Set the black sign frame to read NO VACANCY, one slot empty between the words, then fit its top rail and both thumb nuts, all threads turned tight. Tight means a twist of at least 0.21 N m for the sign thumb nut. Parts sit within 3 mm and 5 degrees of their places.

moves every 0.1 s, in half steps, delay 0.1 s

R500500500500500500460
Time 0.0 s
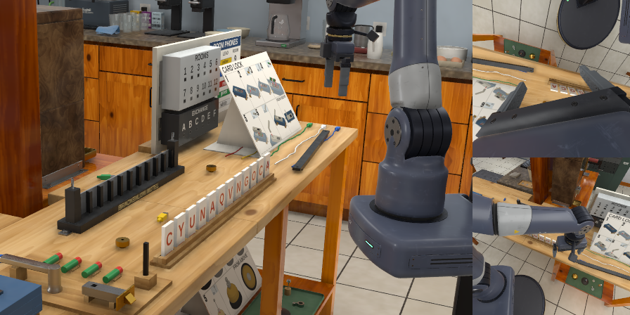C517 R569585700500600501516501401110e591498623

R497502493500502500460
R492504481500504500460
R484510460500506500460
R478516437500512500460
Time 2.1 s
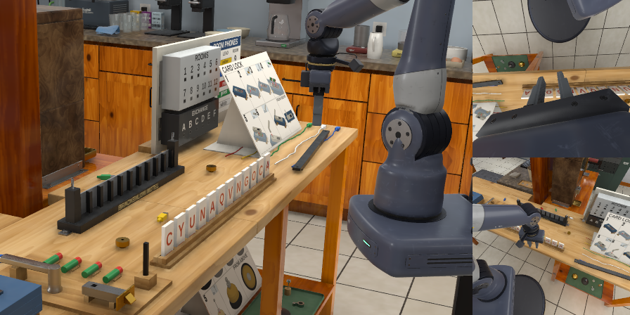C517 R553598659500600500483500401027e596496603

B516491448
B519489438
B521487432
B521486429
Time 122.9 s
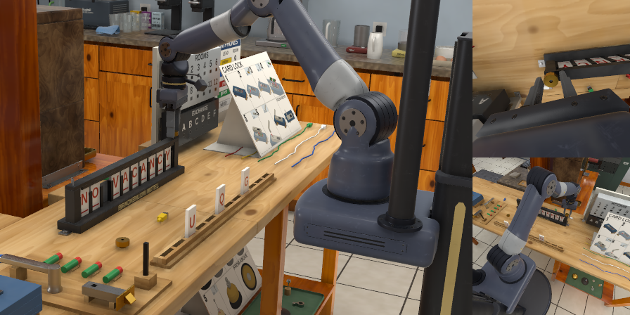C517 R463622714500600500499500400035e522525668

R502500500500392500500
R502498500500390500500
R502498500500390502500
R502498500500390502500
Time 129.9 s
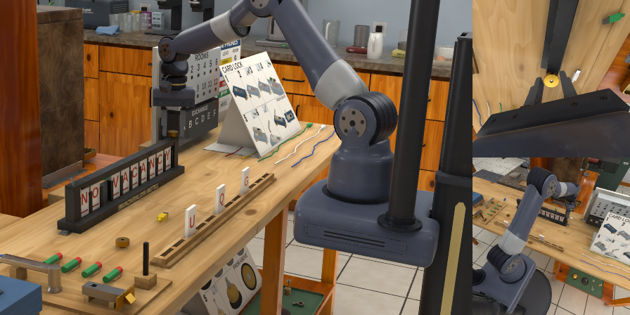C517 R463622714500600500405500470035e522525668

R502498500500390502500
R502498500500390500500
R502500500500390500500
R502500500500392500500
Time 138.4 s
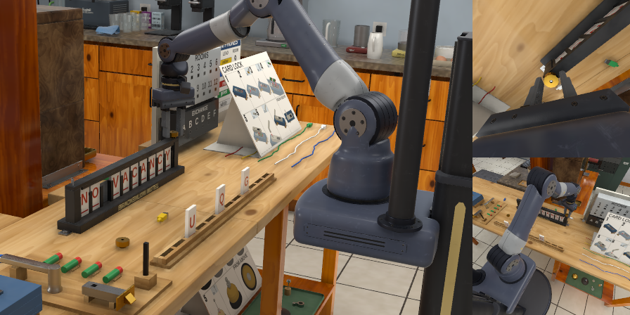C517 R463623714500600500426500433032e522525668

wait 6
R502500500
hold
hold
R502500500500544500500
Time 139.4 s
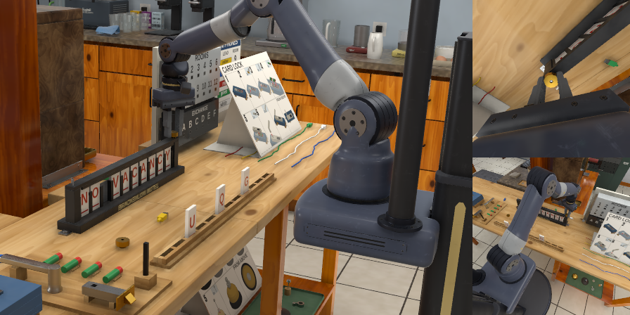C517 R463623714499600500426500433025e522525668

R502500500500586500500
R502500500500600498500
R502500500500600498500
R502500500500600500500
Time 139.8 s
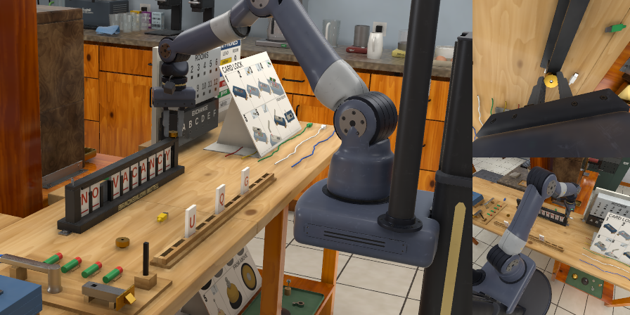C517 R463623714499600500400499497025e522525668

R502500500500600500500
R502500500500600500500
R502500500500602500500
R502500500500602500500
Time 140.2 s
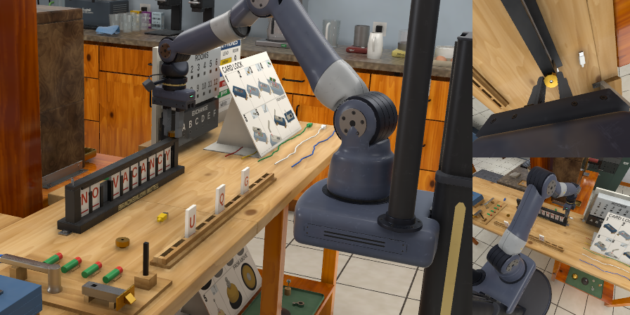C517 R463623714499600500426499567025e522525668

R502500500500600500500
R502500500500600498500
R502500500498594500500
R502500500500560500500
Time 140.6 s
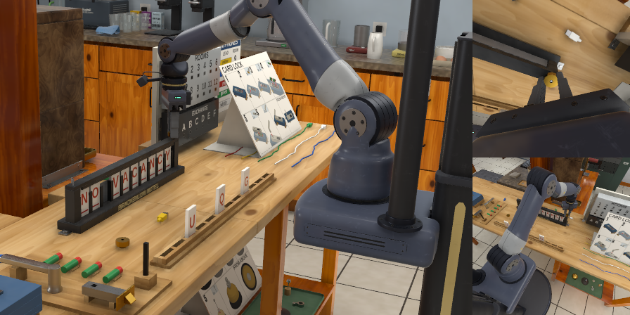C517 R463623714500600500489500599025e522525668

R502500500500526500500
hold
hold
R502500500500504500515
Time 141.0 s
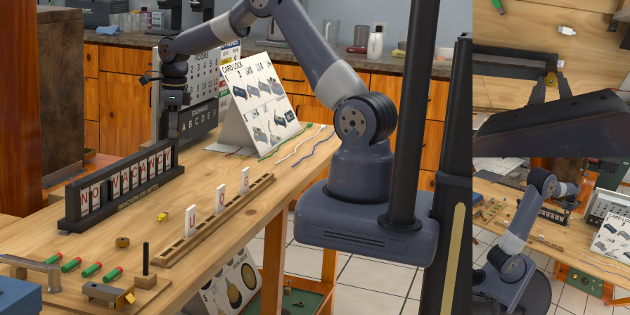C517 R463623714500600500499500600025e521525668

hold
hold
hold
hold
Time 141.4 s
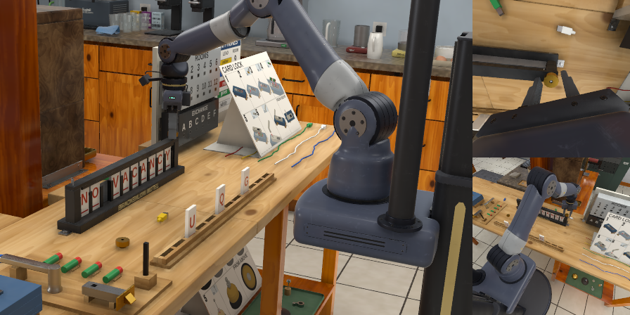C517 R463623715500600500500500600040e521525668

hold
R502484500
R501472496
R501460485500498500500
R498458470500492500500
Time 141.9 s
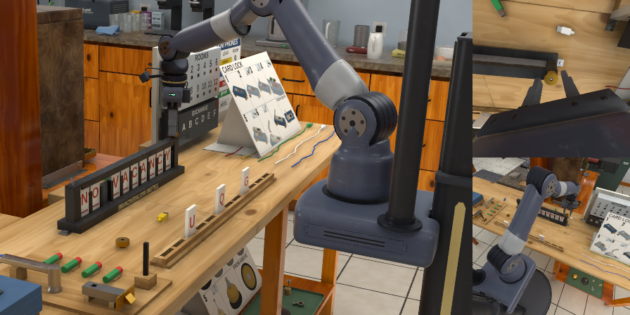C517 R463619714500600500500500600040e523523666

R495466440500474500500
R492482414500456500500
R489490400500436500500
R491496398500422500500
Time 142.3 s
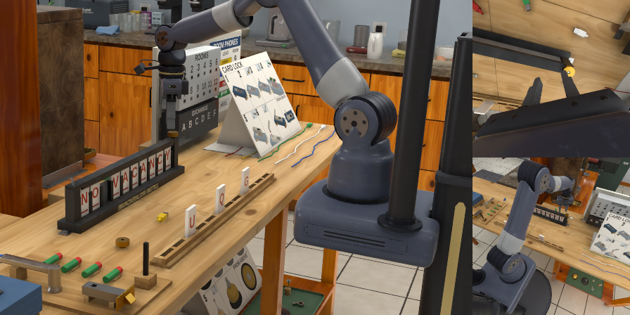C517 R461613699500600501475499597040e525517657

R490500396498416500500
R489500398498416500500
R489500398500414500500
R490498396500412500500
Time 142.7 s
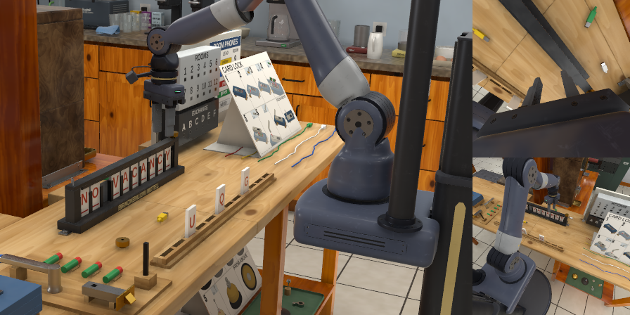C517 R458613677500600500422499563040e525512646

R491498398498414500500
R489500400498414500500
R489500398498412500500
R491500398498412500500
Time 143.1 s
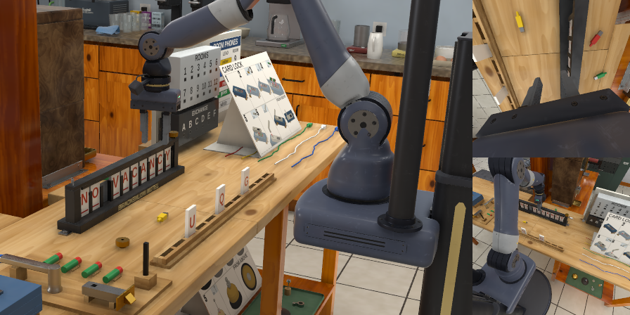C517 R456614654500600500400500501040e525511636

R491500398500412500500
R491500398500412500500
R489498398498412500500
R489498398498412500500
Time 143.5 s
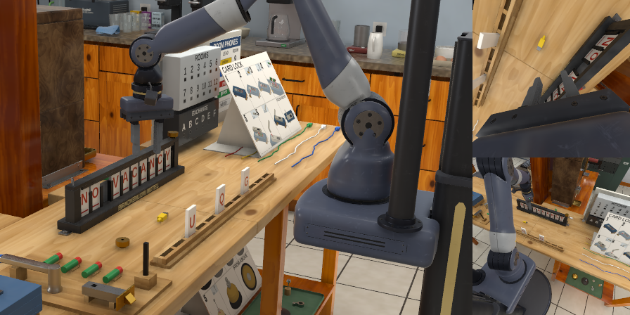C517 R453614631500600501422500438040e524511627

R489500398498412500500
R491502400500414500500
R491500398500414500500
R491502400498414500500
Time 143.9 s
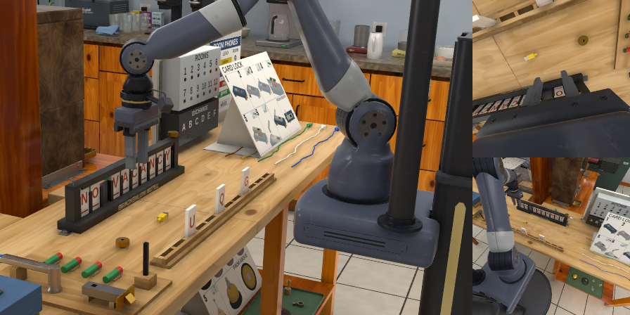C517 R450614608500600501478500403040e521513617

R490516404498414500500
R490532414498418500500
R495558440498424500500
R498580466498432500500
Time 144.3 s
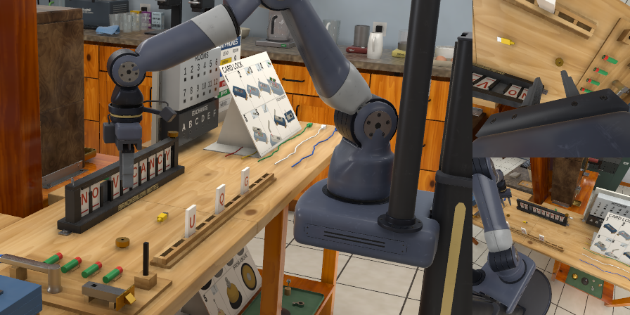C517 R447619588500600500540500409040e516519608

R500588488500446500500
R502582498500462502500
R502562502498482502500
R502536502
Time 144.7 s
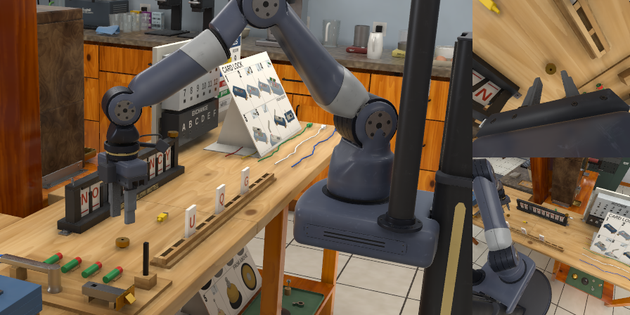C517 R447638585500600500570500429040e509527605

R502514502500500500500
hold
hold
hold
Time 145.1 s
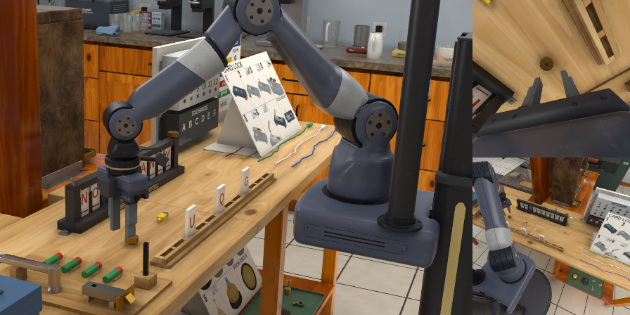C517 R447641585500600500571500429040e508528605

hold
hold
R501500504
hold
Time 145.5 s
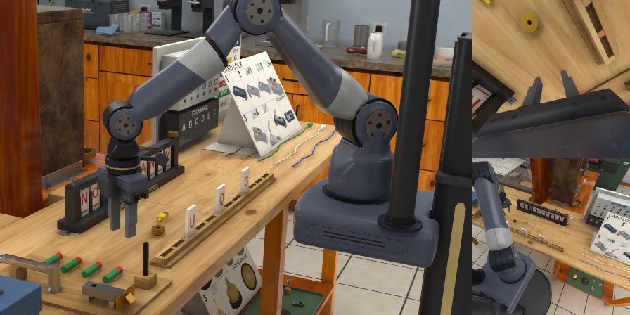C517 R447641585500600500571500429040e508528605

R502498502
hold
hold
R510498510
R521498523500502500500
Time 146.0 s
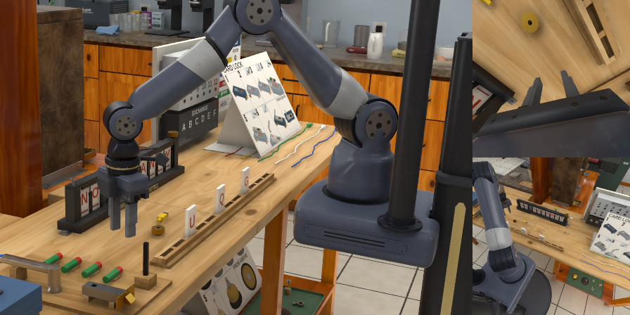C517 R448641586500600500571500429040e509528605

R536498540500506500500
R549498554500508500500
R557498562500510500500
R556498561500510500500
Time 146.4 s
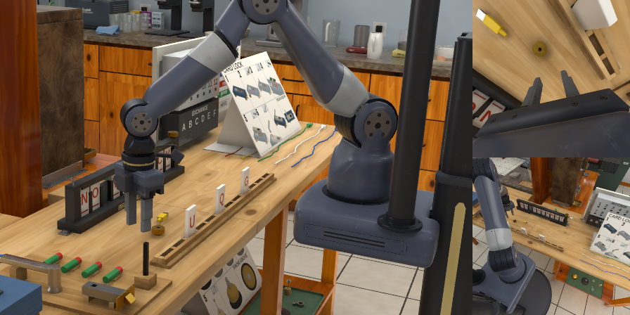C517 R457641597500600500566500425040e513521611

R543498545500508500500
R526498528500506500500
R513498514
hold
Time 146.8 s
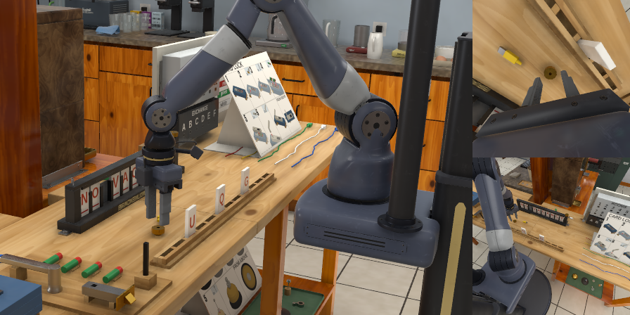C517 R464641604499600499563500422040e516518614

hold
hold
R500516502
R500532502
R500530502
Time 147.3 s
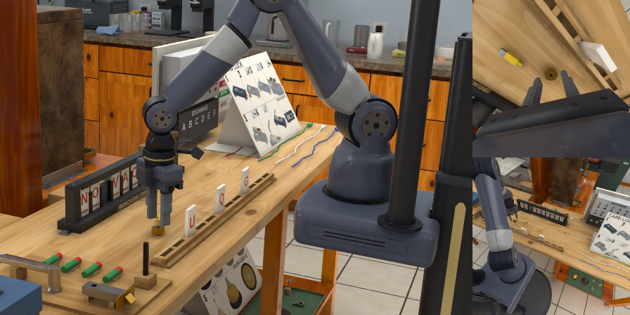C517 R464644604500600500563500422040e514520614

R500520502
R500510502
hold
hold
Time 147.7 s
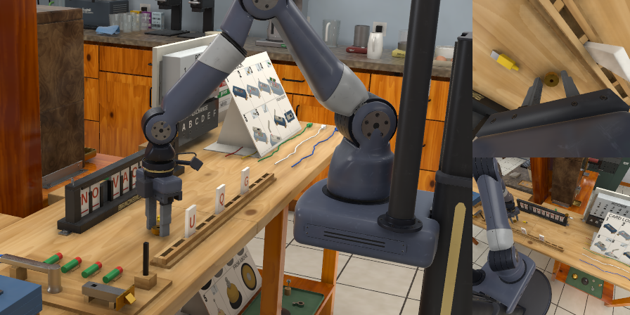C517 R463648604500600500563500422040e512522614

R502498502500500500460
hold
hold
R502498500
hold
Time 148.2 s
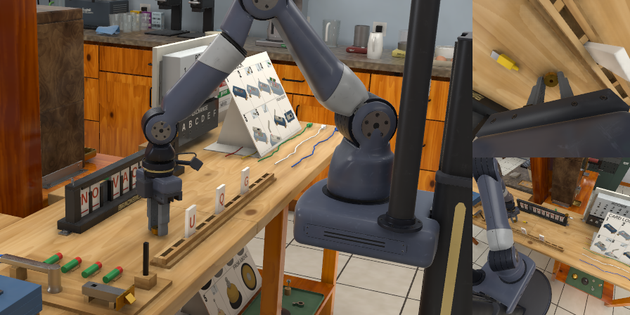C517 R463648604500600500563500422027e512522614

hold
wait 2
R502486502
R502468502500494500500
R502442502500476502500
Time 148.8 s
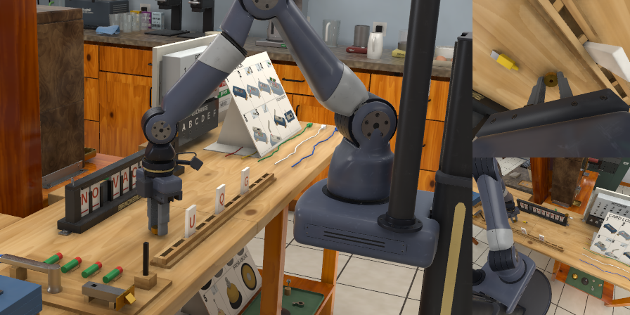C517 R463646604500600500564500423026e514520614

R502422502500454500500
R502406502500426500500
R498400502500404500500
R490408502500396500500
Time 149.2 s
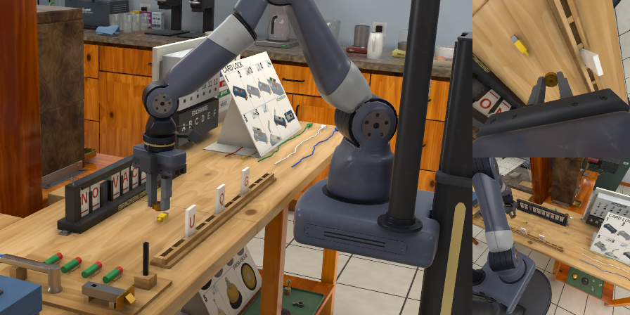C517 R464628604499600500591501458026e525511616

R476424503500396500500
R448446504500398500500
R420464505500398500500
R405484506500400500500
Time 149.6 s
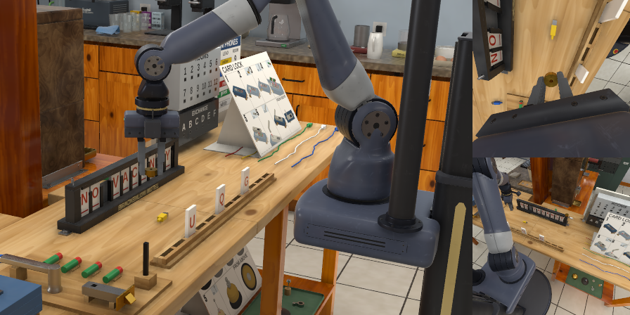C517 R455613605500600500594500534026e524512617

R400494507500398502500
R400498509500398502500
R402498509500402502500
R408506507498420502500
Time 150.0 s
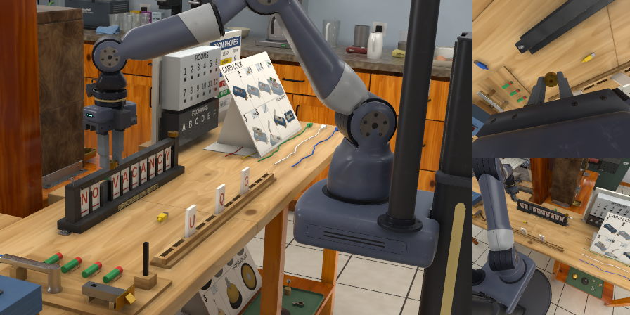C517 R433612606500600500544500590026e508525617

R422516505498444502500
R450522503500470502500
R478520502500490502500
R496510501
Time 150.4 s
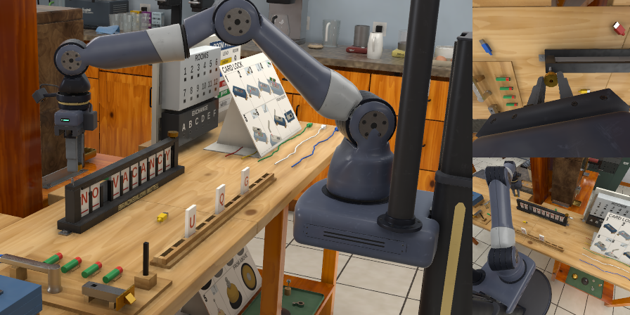C517 R418616607500600500509500600026e499537617

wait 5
R502498502
hold
hold
R502502500
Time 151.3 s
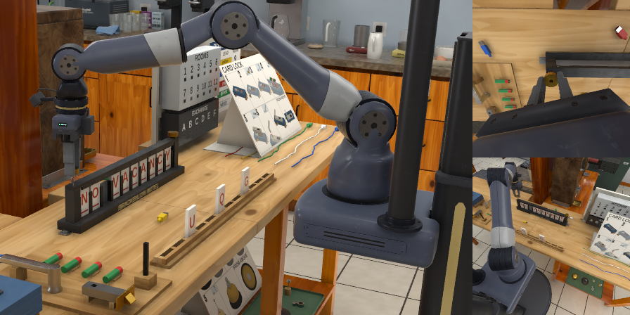C517 R417617607499600500509500600026e499537617

R502508500
R504510499
R504510499
R502510500
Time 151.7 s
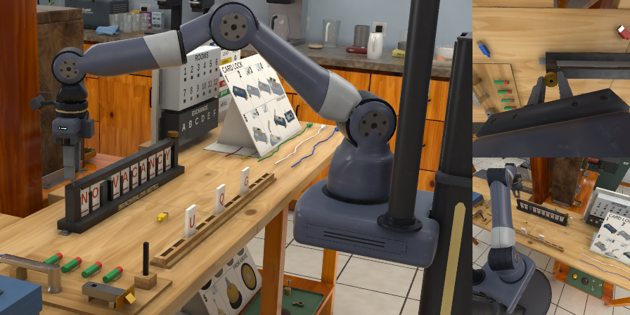C517 R417619607499600500509500600026e498538616

R502512502
R502510502
R502506500
hold
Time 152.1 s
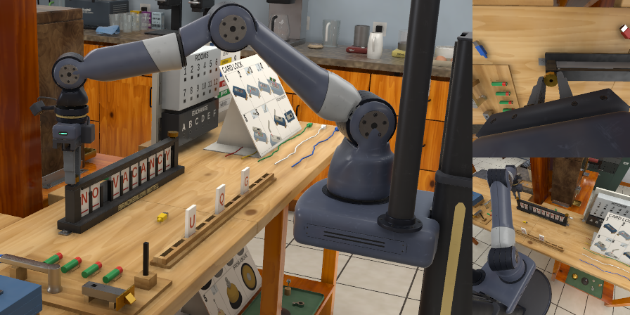C517 R418621607499600500509500600025e498539616

hold
R500504500500546500500
R500504500500592500500
R500504500498610500500
R500504500498610500500
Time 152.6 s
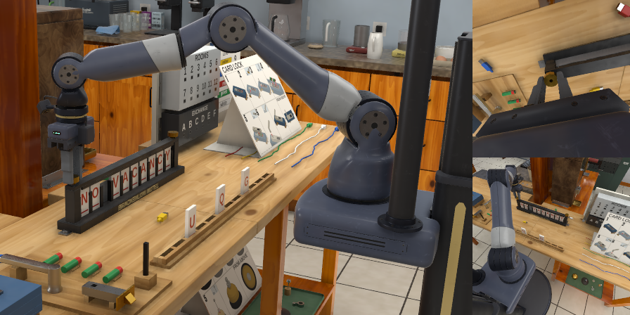C517 R418621607500600500551500586025e498539616

R500504502500612500500
R500504502500612500500
R500504502500610500500
R500502502500610500500
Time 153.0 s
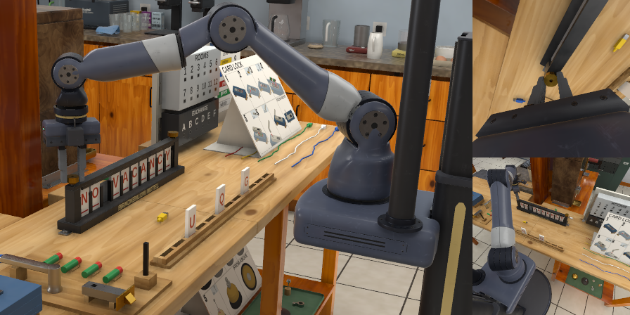C517 R417621607500600500598500520025e498539616

R500502502500612500500
R500502502500612500500
R501502504500610500500
R503502504500610500500
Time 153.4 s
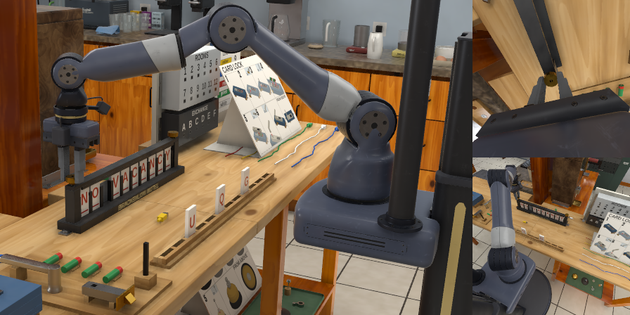C517 R417622607500600500581500441025e498539616

R503502504500612500500
R503502504500612500500
R503502504500610500500
R505502503500612500500
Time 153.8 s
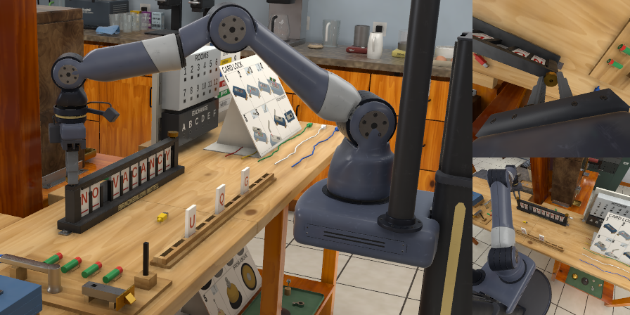C517 R417622607499600500511500401025e498539616

R505502503500612500500
R504502501500612500500
R504502501500612500500
R504502501500610500500
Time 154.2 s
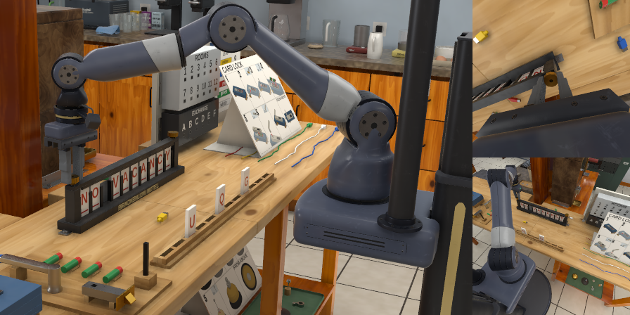C517 R417622607499600500433500426025e498539616

R504502501500610500500
R504502501500612500500
R504502501498612500500
R504502499498610500500
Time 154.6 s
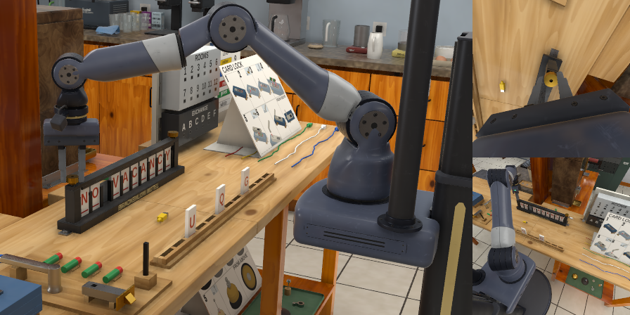C517 R417622607499600500400499500025e498539617

R504502499500610500500
R504502499500610500500
R502502500500610500500
R502502500500604500500
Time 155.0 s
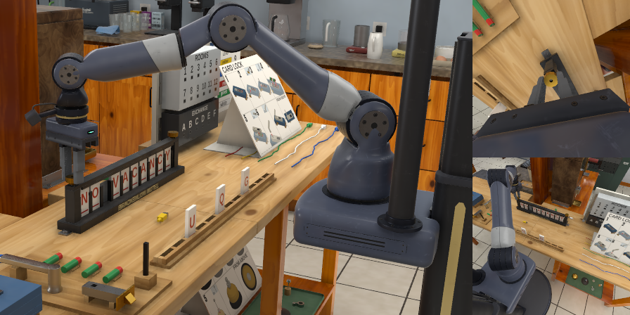C517 R417622607499600500432499574025e498539616

R502502500500566500500
hold
R502502500498504500500
hold
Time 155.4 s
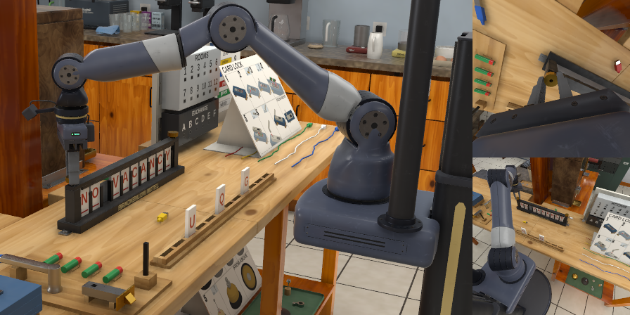C517 R418622607499600500466500594025e498539616

hold
R502502500500500500510
hold
hold
